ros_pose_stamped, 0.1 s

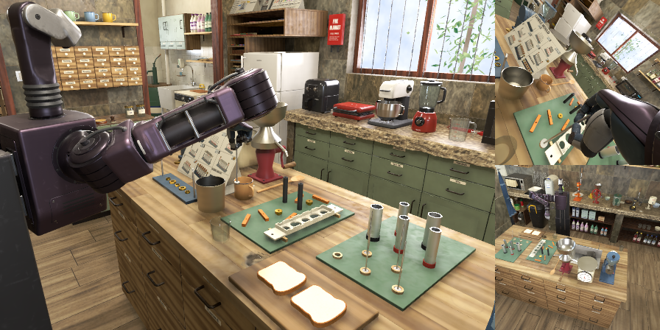R 540 -106 1227, 9 2 -100, 98 16 9, 0, tips 14 32 90, 16 45 92, 5 38 56, -8 35 50, -18 33 46. Base. Camera -249 -767 1537, 74 59 -33, 62 -79 -1
pose: {position: {x: 0.5395, y: -0.1060, z: 1.2273}, orientation: {x: 0.645, y: 0.763, z: 0.035, w: 0.027}}
gripper: {position: 0.0000}
thumb: {thumb_x: 0.0145, thumb_y: 0.0319, thumb_z: 0.0900}
index: {index_x: 0.0163, index_y: 0.0446, index_z: 0.0915}
middle: {middle_x: 0.0053, middle_y: 0.0375, middle_z: 0.0558}
ring: {ring_x: -0.0082, ring_y: 0.0346, ring_z: 0.0500}
little: {little_x: -0.0179, little_y: 0.0331, little_z: 0.0455}
base: {forward: 0.0000, left: 0.0000, turn_left: 0.000}

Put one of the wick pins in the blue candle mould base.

pose: {position: {x: 0.5389, y: -0.1067, z: 1.2280}, orientation: {x: 0.645, y: 0.763, z: 0.035, w: 0.027}}
thumb: {thumb_x: 0.0165, thumb_y: 0.0349, thumb_z: 0.0890}
index: {index_x: 0.0167, index_y: 0.0417, index_z: 0.0898}
middle: {middle_x: 0.0053, middle_y: 0.0375, middle_z: 0.0557}
ring: {ring_x: -0.0083, ring_y: 0.0347, ring_z: 0.0498}
little: {little_x: -0.0179, little_y: 0.0341, little_z: 0.0445}
base: {forward: 0.0010, left: 0.0031, turn_left: 0.001}
